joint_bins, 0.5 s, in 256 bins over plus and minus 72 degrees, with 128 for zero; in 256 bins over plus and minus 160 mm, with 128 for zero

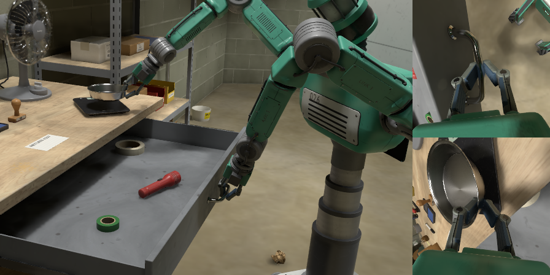R joints 148 33 -6 96 -76 -17 -31, 608 -569 970, 57 -23 -79, -73 30 -62, 6. L joints 124 -7 31 112 -18 0 94, 415 -24 795, 9 -43 -90, -80 50 -32, 8. Torso joints 255. Base. Camera 985 1187 1442, -35 -87 -33, -93 35 7

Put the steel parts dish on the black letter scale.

122 132 132 120 130 127 122 0 128 128 128 128 128 128 128 0 128 128 128 128
